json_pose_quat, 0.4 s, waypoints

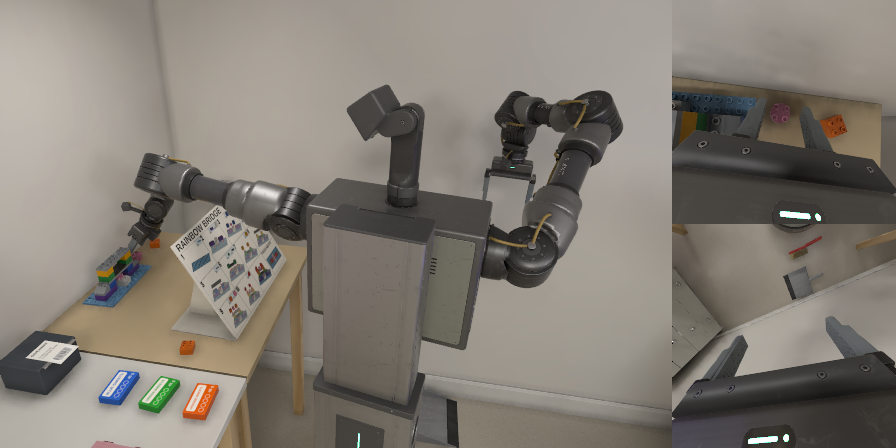R 563 -205 277, 0 0 -100, 0 100 0, 110. L 215 925 53, -5 58 -81, 100 9 0, 48. Base. Camera -829 -187 833, 84 32 -45, 36 -93 1
{"right": {"position": [0.563, -0.205, 0.277], "rotation": [0.001, 0.000, -1.000, 0.000], "gripper": 0.110}, "left": {"position": [0.215, 0.925, 0.053], "rotation": [0.226, -0.642, -0.702, -0.208], "gripper": 0.048}, "base": [0.000, 0.000, 0.000]}

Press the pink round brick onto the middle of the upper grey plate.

{"left": {"position": [0.214, 0.925, 0.049], "rotation": [0.226, -0.641, -0.703, -0.209]}, "base": [0.000, 0.000, 0.001]}
